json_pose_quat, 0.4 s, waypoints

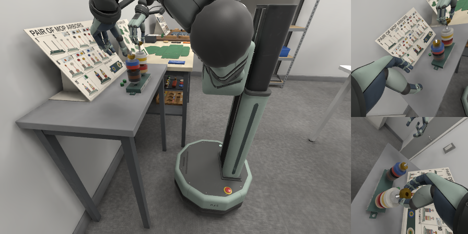R 438 -53 1009, 2 0 -100, 42 91 1, 24, tips 12 19 105, 20 55 105, 5 56 105, -8 36 47. L 406 260 1036, -15 -30 -94, -91 42 1, 44, tips 13 -11 104, 20 -68 106, 5 -68 105, -8 -34 55. Base. Camera 174 743 1150, 9 -81 -57, -99 -11 0
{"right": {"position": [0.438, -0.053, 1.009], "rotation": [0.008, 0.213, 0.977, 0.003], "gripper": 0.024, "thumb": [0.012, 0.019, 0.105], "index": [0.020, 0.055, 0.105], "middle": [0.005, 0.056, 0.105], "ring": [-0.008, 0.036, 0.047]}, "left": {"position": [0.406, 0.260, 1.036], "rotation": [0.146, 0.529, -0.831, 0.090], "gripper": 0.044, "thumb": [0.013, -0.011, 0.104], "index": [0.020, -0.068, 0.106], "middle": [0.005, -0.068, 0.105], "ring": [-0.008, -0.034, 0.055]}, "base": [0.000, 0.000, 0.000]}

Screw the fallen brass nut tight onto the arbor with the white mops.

{"right": {"position": [0.439, -0.053, 1.010], "rotation": [0.006, 0.213, 0.977, 0.001], "gripper": 0.010, "thumb": [0.012, 0.029, 0.103], "index": [0.019, 0.051, 0.104], "middle": [0.005, 0.050, 0.103]}, "left": {"position": [0.407, 0.261, 1.036], "thumb": [0.013, -0.010, 0.105], "middle": [0.005, -0.069, 0.105]}}
